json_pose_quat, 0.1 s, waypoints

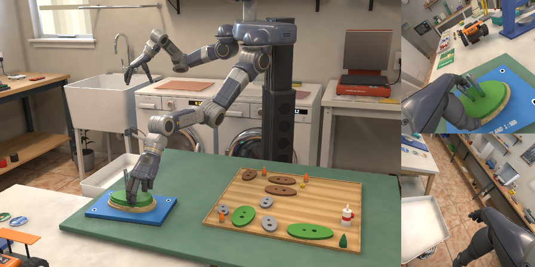R 541 -174 278, 0 0 -100, 100 0 0, 96, tips 15 -12 123, 21 106 124, 4 106 125, -13 107 122, -28 104 102. L 616 590 60, 15 -8 -99, -47 -88 0, 76, tips 15 0 124, 24 -92 125, 6 -90 125, -10 -43 56, -22 -42 51. Base. Camera 640 1748 657, -19 -93 -33, -98 21 -3
{"right": {"position": [0.541, -0.174, 0.278], "rotation": [0.001, -0.707, -0.707, 0.001], "gripper": 0.096, "thumb": [0.015, -0.012, 0.123], "index": [0.021, 0.106, 0.124], "middle": [0.004, 0.106, 0.125], "ring": [-0.013, 0.107, 0.122], "little": [-0.028, 0.104, 0.102]}, "left": {"position": [0.616, 0.590, 0.060], "rotation": [0.020, 0.967, -0.241, 0.084], "gripper": 0.076, "thumb": [0.015, 0.000, 0.124], "index": [0.024, -0.092, 0.125], "middle": [0.006, -0.090, 0.125], "ring": [-0.010, -0.043, 0.056], "little": [-0.022, -0.042, 0.051]}, "base": [0.000, 0.000, 0.000]}

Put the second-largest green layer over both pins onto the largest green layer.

{"right": {"position": [0.541, -0.175, 0.278]}, "left": {"position": [0.612, 0.593, 0.073], "rotation": [0.019, 0.965, -0.245, 0.088], "gripper": 0.080, "thumb": [0.015, 0.003, 0.124], "index": [0.024, -0.095, 0.125], "middle": [0.006, -0.093, 0.125], "ring": [-0.011, -0.042, 0.056], "little": [-0.021, -0.042, 0.051]}}
